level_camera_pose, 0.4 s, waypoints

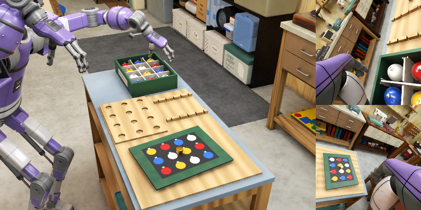R -278 417 905, 0 100 0, 96 0 -29, 96, tips 15 -12 123, 21 106 124, 4 106 125, -13 107 122. L -2 696 1562, 11 97 21, -90 1 43, 96, tips 15 12 123, 24 -106 124, 7 -106 125, -10 -40 66. Base. Camera 825, -1 53 85, 100 2 0
R431604476500600500596500471096t500500500i500500500m500500500r500500500 L499674641511597521410501543096t500500500i500500500m500500500r500500500 B500500500

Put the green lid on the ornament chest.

L499673641511597521410501543070t500482501i500521501m500517500
